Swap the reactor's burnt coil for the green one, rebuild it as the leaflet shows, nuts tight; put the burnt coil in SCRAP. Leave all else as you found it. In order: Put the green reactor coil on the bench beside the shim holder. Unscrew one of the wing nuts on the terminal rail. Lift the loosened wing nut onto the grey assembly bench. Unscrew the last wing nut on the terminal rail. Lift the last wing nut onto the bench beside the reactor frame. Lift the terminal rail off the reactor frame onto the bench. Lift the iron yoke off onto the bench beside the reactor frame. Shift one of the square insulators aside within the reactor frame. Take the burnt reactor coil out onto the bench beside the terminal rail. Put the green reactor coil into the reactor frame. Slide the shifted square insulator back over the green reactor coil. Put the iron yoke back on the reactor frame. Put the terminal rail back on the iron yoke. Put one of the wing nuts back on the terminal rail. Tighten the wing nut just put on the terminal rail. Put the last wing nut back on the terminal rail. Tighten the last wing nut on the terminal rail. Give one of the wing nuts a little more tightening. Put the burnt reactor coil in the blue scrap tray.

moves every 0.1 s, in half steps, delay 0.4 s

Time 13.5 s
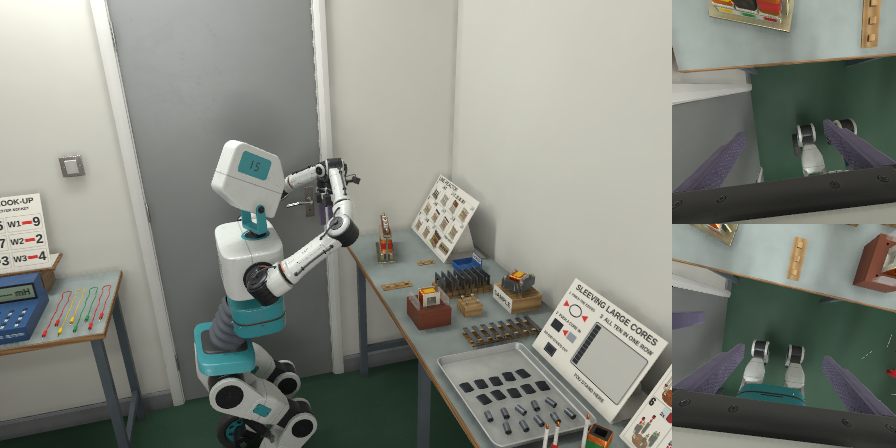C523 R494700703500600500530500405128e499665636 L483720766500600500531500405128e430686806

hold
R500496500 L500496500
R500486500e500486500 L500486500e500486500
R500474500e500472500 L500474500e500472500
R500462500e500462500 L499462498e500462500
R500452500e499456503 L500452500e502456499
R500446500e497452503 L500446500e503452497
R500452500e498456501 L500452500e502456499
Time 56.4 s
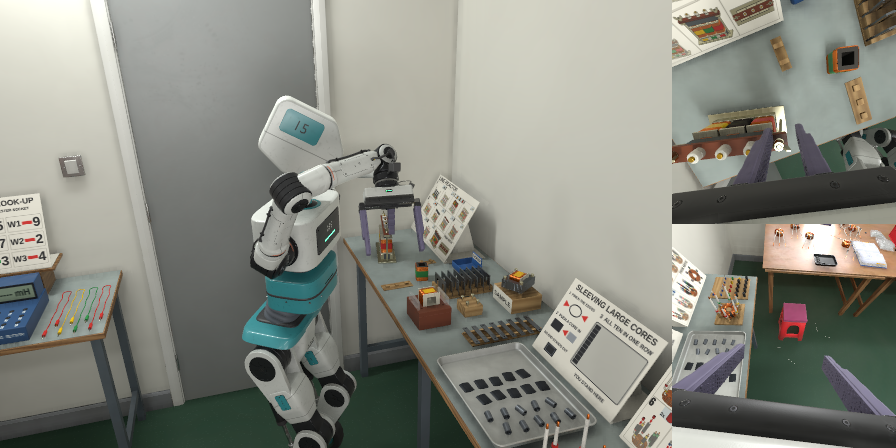C523 R533650561506577436400500491128e468606560 L549727771500600500500500400038e477664789

L489500466
L502500462
L519500467
L534500478
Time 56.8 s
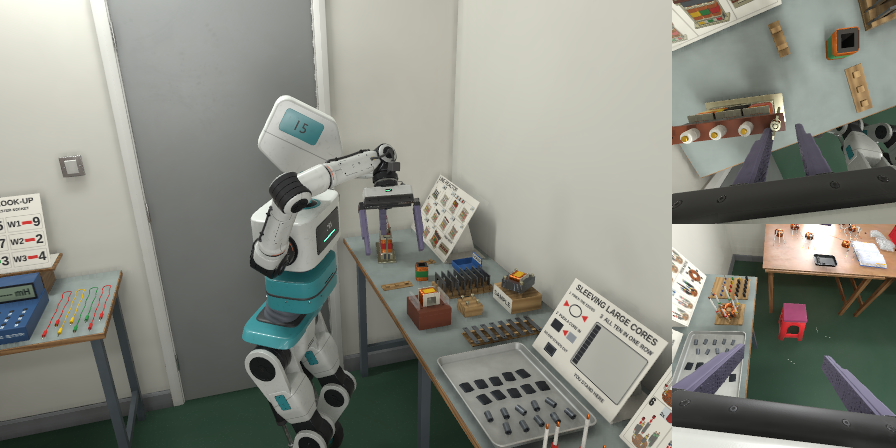C523 R533650561506577436400500491128e468606560 L541727771500600500500500400038e468663788

L541500490
L545500499
L539500512
L527500524
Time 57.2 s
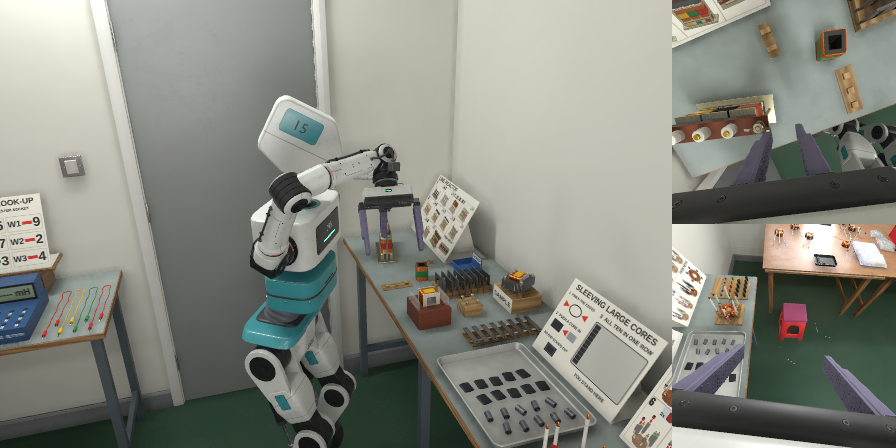C523 R533650561506577436400500491128e468606560 L542727764500600501501501400038e471663788

L514500535
L500500539e485504500
L483500533e473504498
L468500521e462500496
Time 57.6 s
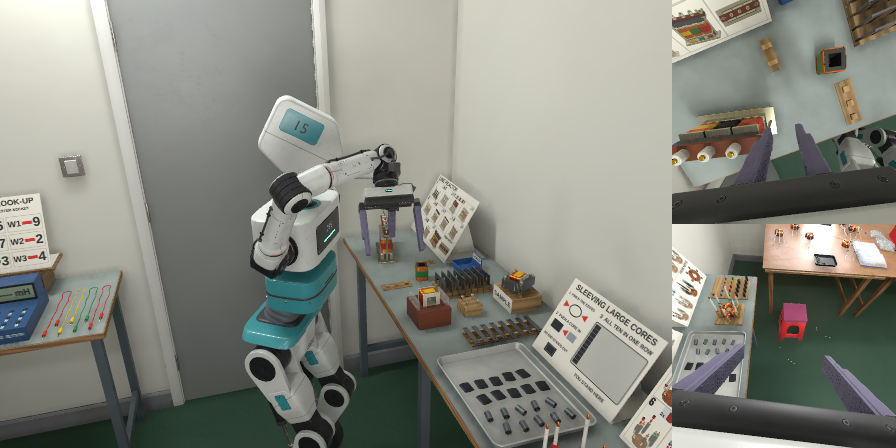C523 R533650561506577436400500491128e468606560 L551727765499600500500500400038e480663789

L459500510e455496494
L455500501e458500493
L465500488
L474500482
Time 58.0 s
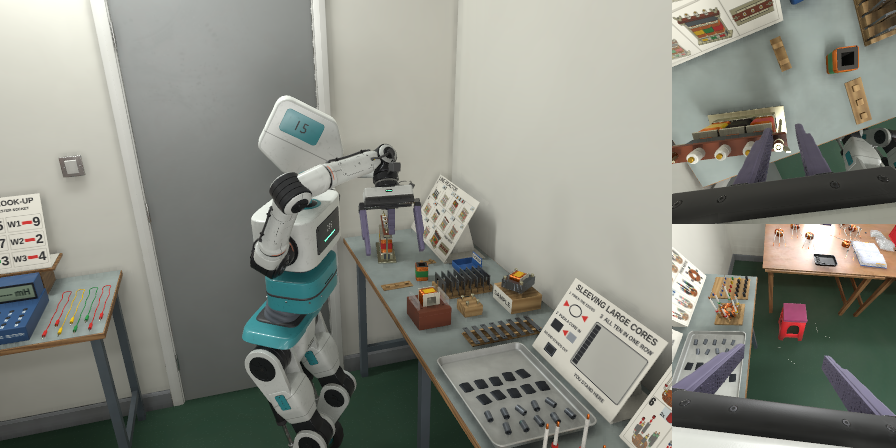C523 R533650561506577436400500491128e468606560 L549727771500600500500500400038e477664789

L491498499
L510496520500500500496
L526496522
L533496513
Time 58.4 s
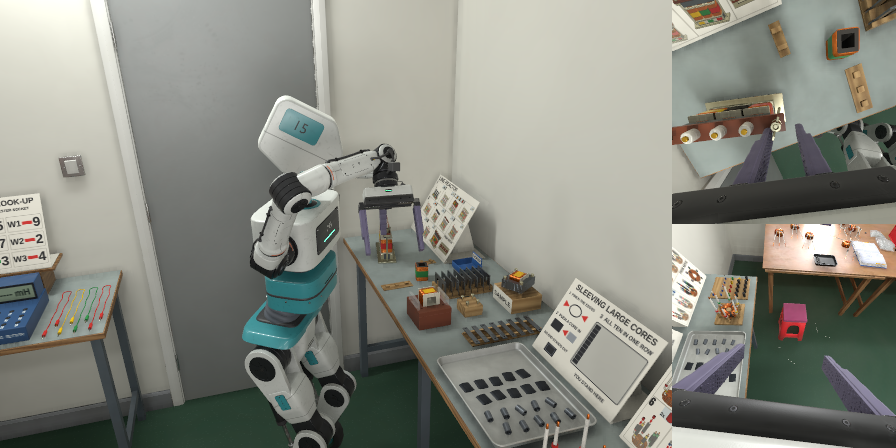C523 R533650561506577436400500491128e468606560 L541727771500600500500500400038e468663788

L523498504
hold
L500500500500500500500
L500500500500500500466
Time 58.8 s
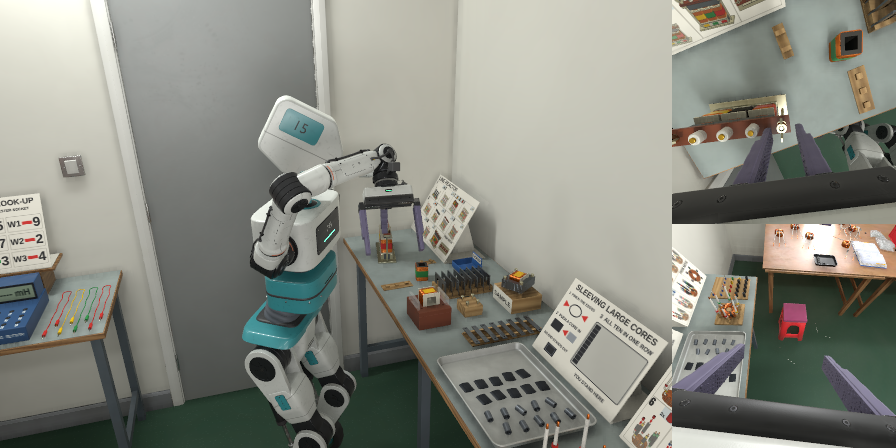C523 R533650561506577436400500491128e468606560 L544726774500600500500500400038e469663788

hold
hold
hold
hold
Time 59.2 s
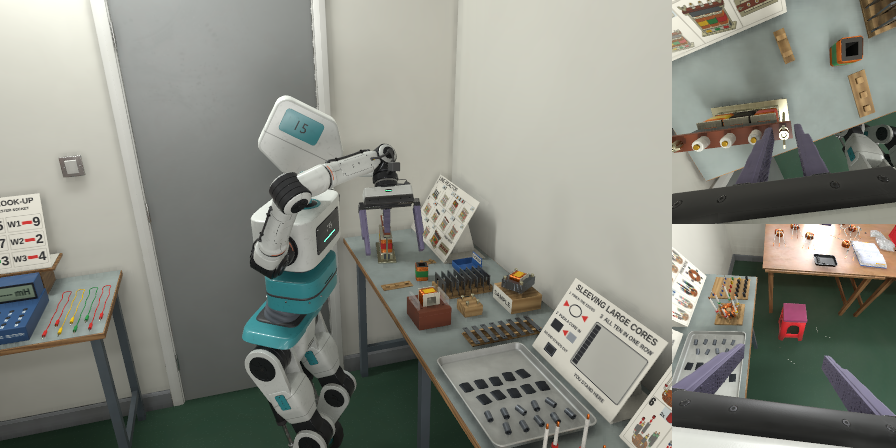C523 R533650561506577436400500491128e468606560 L546726774500600500500500400024e472663788

hold
L500468500
L499436496
L494438481
L490464465
L489514451e499484498
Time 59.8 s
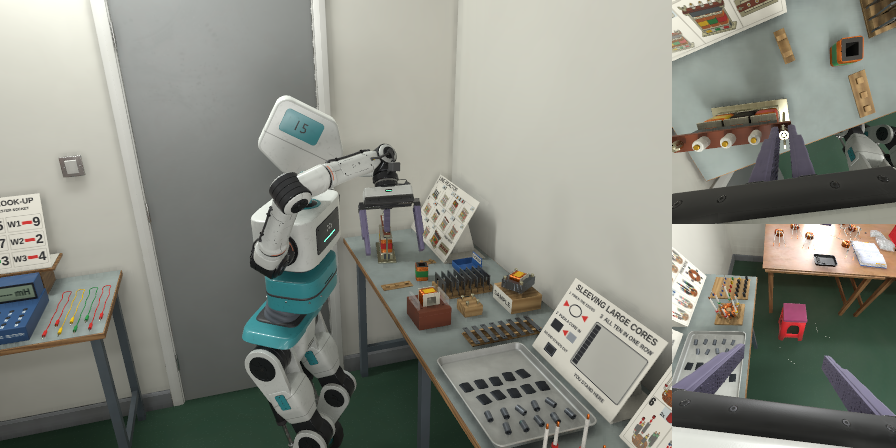C523 R533650561506577436400500491128e468606560 L546726774500600500500500400015e472663788

L488560442498502501500
L486586443
L488592447
L489594451
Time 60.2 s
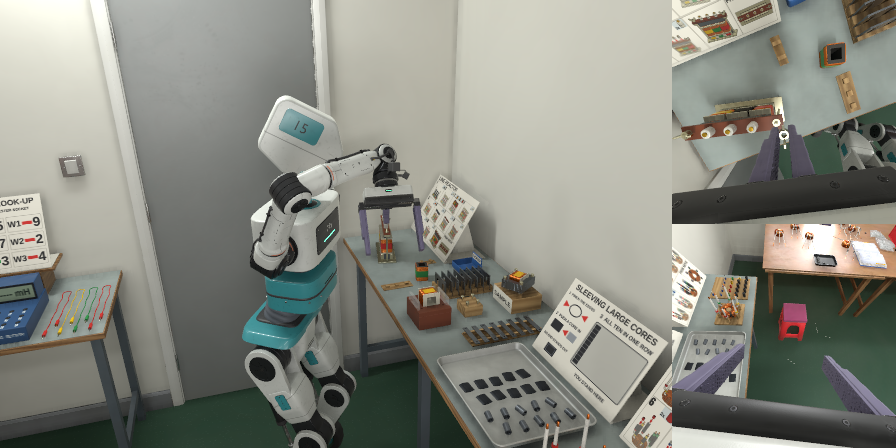C523 R533650561506577436400500491128e468606560 L545715769500600500500500400015e473662789

L491598456500502500500e526502505
L493602466e536508505
L495600476e543508505
L496586484e538508502
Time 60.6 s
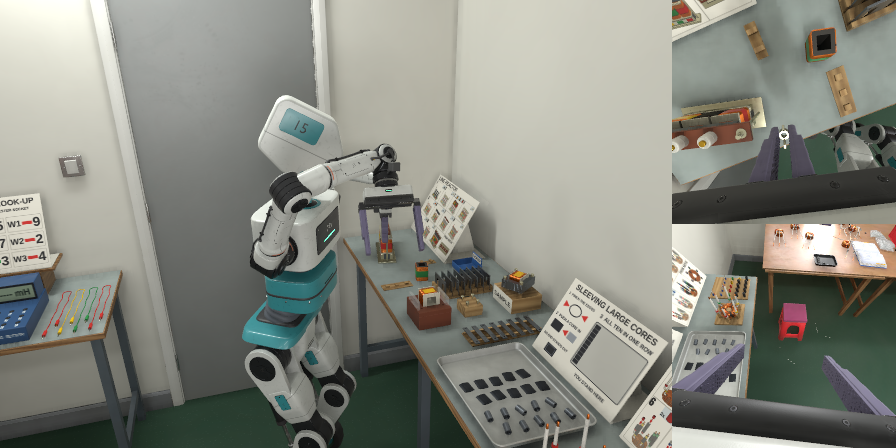C523 R533650561506577436400500491128e468606560 L542734757500600500500500400015e474659788

L497570493
L499542498
L500516500
L500504500
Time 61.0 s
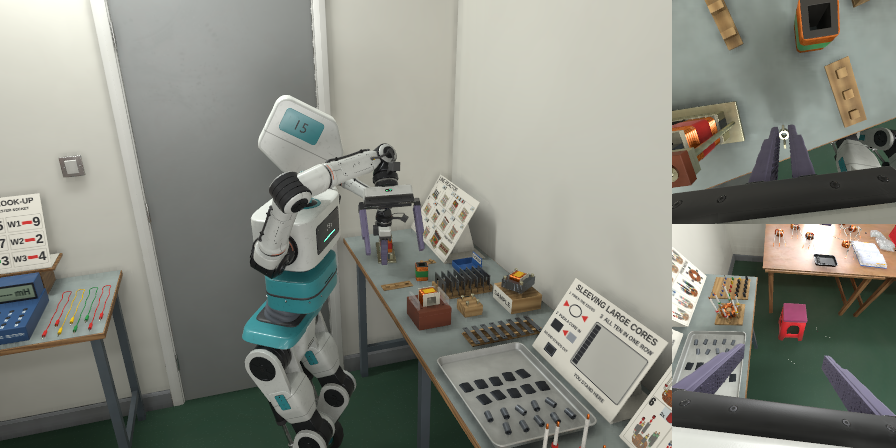C523 R533650561506577436400500491128e468606560 L540756750499600500499500400015e482661789

L501502502500500500514
hold
hold
hold
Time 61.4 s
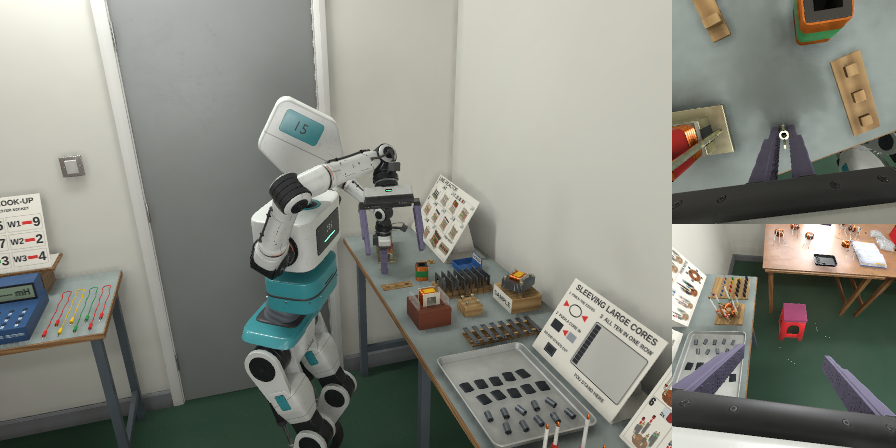C523 R533650561506577436400500491128e468607561 L540764749500600500499500400015e487662789

L500500500
hold
hold
hold
L500466500
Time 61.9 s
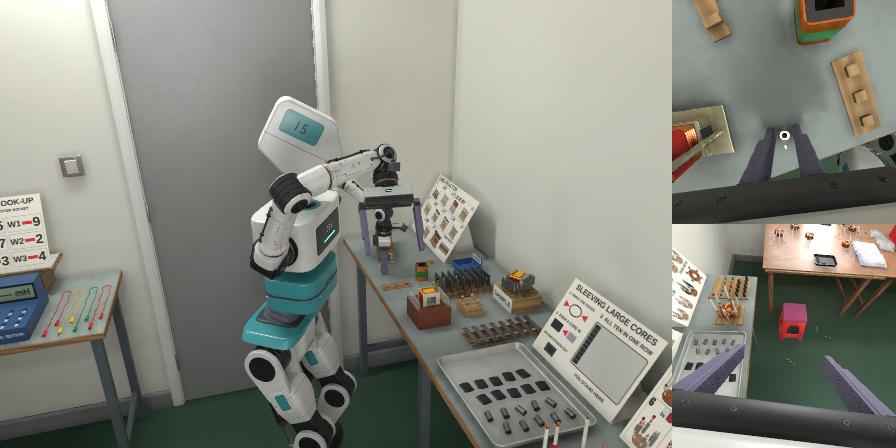C523 R533650561506577436400500491128e468607561 L540764749500600500499500400029e487662789

L500430500
L499406498
L501398502500502500500e459498499
L500394511500506500500e462504498
L501396523500516500500e468502495
L503408546501530502500e469500497
